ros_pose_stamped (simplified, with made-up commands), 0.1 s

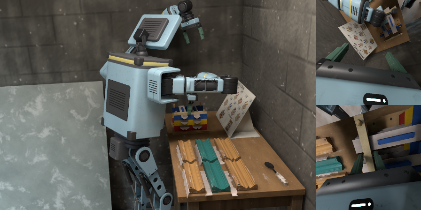R 296 -109 143, -12 7 -99, 58 81 -1, 32. L 383 -82 589, 14 -25 -96, -13 96 -26, 110. Base. Camera -1063 -1613 877, 56 76 -32, 79 -61 -5
right_pose: {position: {x: 0.2957, y: -0.1088, z: 0.1427}, orientation: {x: -0.304, y: -0.950, z: -0.017, w: 0.068}}
right_gripper: {position: 0.0319}
left_pose: {position: {x: 0.3830, y: -0.0818, z: 0.5887}, orientation: {x: -0.073, y: 0.987, z: -0.129, w: 0.063}}
left_gripper: {position: 0.1100}
base: {forward: 0.0000, left: 0.0000, turn_left: 0.000}

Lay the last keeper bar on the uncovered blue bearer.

right_pose: {position: {x: 0.2966, y: -0.1077, z: 0.1677}, orientation: {x: -0.304, y: -0.950, z: -0.017, w: 0.067}}
right_gripper: {position: 0.0399}
left_pose: {position: {x: 0.3829, y: -0.0818, z: 0.5889}, orientation: {x: -0.073, y: 0.987, z: -0.129, w: 0.063}}
base: {forward: -0.0001, left: 0.0000, turn_left: 0.000}
